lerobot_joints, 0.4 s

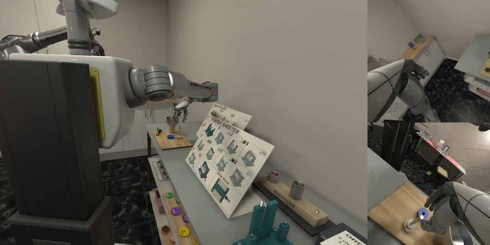R joints 69 51 -74 49 -54 91 67, 664 -279 150, 0 0 -100, -50 87 0, 32, tips 15 26 134, 25 75 135, 7 74 135, -11 43 72. L joints 89 74 -46 120 85 -97 65, 592 249 522, 0 0 -100, -100 0 0, 104, tips 9 10 133, 25 -112 135, 7 -113 135, -11 -113 131. Torso joints 767. Base. Camera -494 -376 491, 96 6 -29, 7 -100 4
{"right_j1.pos": 68.6, "right_j2.pos": 50.7, "right_j3.pos": -74.3, "right_j4.pos": 48.6, "right_j5.pos": -54.1, "right_j6.pos": 90.9, "right_j7.pos": 67.0, "right_grip.pos": 31, "right_thumb_x.pos": 14.6, "right_thumb_y.pos": 26.5, "right_thumb_z.pos": 134.2, "right_index_x.pos": 25.1, "right_index_y.pos": 74.8, "right_index_z.pos": 135.2, "right_middle_x.pos": 7.0, "right_middle_y.pos": 74.5, "right_middle_z.pos": 135.5, "right_ring_x.pos": -10.8, "right_ring_y.pos": 43.3, "right_ring_z.pos": 71.5, "left_j1.pos": 88.9, "left_j2.pos": 74.2, "left_j3.pos": -45.9, "left_j4.pos": 120.1, "left_j5.pos": 84.7, "left_j6.pos": -96.9, "left_j7.pos": 65.2, "left_grip.pos": 100, "left_thumb_x.pos": 8.8, "left_thumb_y.pos": 10.0, "left_thumb_z.pos": 133.1, "left_index_x.pos": 24.9, "left_index_y.pos": -112.4, "left_index_z.pos": 134.9, "left_middle_x.pos": 6.5, "left_middle_y.pos": -112.6, "left_middle_z.pos": 135.3, "left_ring_x.pos": -11.3, "left_ring_y.pos": -113.2, "left_ring_z.pos": 131.3, "t1.pos": 767.0, "forward.pos": 0.0, "left.pos": 0.0, "turn_left.pos": 0.0}

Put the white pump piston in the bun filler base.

{"right_j1.pos": 67.2, "right_j2.pos": 49.7, "right_j3.pos": -74.6, "right_j4.pos": 47.4, "right_j5.pos": -54.4, "right_j6.pos": 89.8, "right_j7.pos": 65.6, "right_grip.pos": 23, "right_thumb_x.pos": 14.7, "right_thumb_y.pos": 34.1, "right_thumb_z.pos": 133.2, "right_index_x.pos": 25.1, "right_index_y.pos": 72.3, "right_index_z.pos": 135.2, "right_middle_x.pos": 6.9, "right_middle_y.pos": 71.0, "right_middle_z.pos": 134.5, "right_ring_x.pos": -10.8, "right_ring_y.pos": 43.3, "right_ring_z.pos": 68.5, "left_j1.pos": 88.9, "left_j2.pos": 74.2, "left_j3.pos": -45.9, "left_j4.pos": 120.1, "left_j5.pos": 84.7, "left_j6.pos": -96.9, "left_j7.pos": 65.2, "left_grip.pos": 100, "left_thumb_x.pos": 8.8, "left_thumb_y.pos": 10.0, "left_thumb_z.pos": 133.1, "left_index_x.pos": 24.9, "left_index_y.pos": -112.4, "left_index_z.pos": 134.9, "left_middle_x.pos": 6.5, "left_middle_y.pos": -112.6, "left_middle_z.pos": 135.3, "left_ring_x.pos": -11.3, "left_ring_y.pos": -113.2, "left_ring_z.pos": 131.3, "t1.pos": 767.0, "forward.pos": 0.0, "left.pos": 0.0, "turn_left.pos": 0.0}
